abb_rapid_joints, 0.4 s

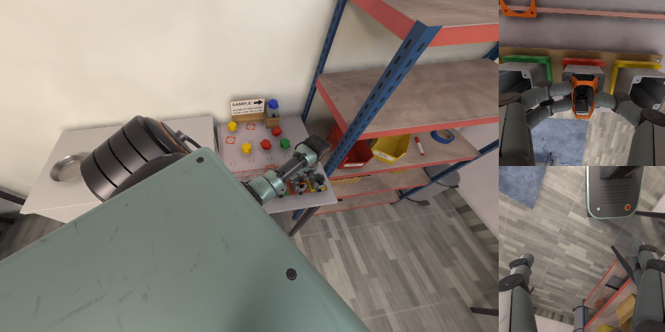R joints -46 9 138 6 -91 -83, 182 -255 99, 0 0 -100, 0 100 0, 126, tips 0 -75 146, 12 74 147, -12 74 147. L joints 17 -3 80 -3 -98 151, 511 214 77, -1 0 -100, 87 -50 -1, 25, tips 0 23 130, 12 -19 131, -12 -19 131. Torso joints 927. Base. Head 51 57. Camera 95 54 795, 34 42 -84, 78 -63 0
T_ROB_R: MoveAbsJ [-45.6,9.1,137.7,6.2,-91.4,-83.3], vmax, fine, tool0;
T_ROB_R: g_MoveTo 126.1;
T_ROB_R: Set_thumb [0.0,-74.9,145.6];
T_ROB_R: Set_index [11.5,73.6,146.7];
T_ROB_R: Set_middle [-11.5,73.6,146.7];
T_ROB_L: MoveAbsJ [17.5,-3.2,80.0,-3.1,-97.8,150.6], vmax, fine, tool0;
T_ROB_L: g_MoveTo 25.3;
T_ROB_L: Set_thumb [0.0,23.4,129.7];
T_ROB_L: Set_index [11.5,-19.1,130.8];
T_ROB_L: Set_middle [-11.5,-18.9,131.1];
Set_torso [927.3];
Set_base [0.0,0.0,0.0];
Set_head [51.2,57.3];

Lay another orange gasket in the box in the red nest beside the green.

T_ROB_L: MoveAbsJ [17.5,-3.2,79.4,-3.0,-97.2,150.6], vmax, fine, tool0;
T_ROB_L: g_MoveTo 22.6;
T_ROB_L: Set_thumb [0.0,22.6,129.5];
T_ROB_L: Set_index [11.5,-17.4,129.9];
T_ROB_L: Set_middle [-11.5,-16.9,130.1];
Set_head [51.1,57.3];
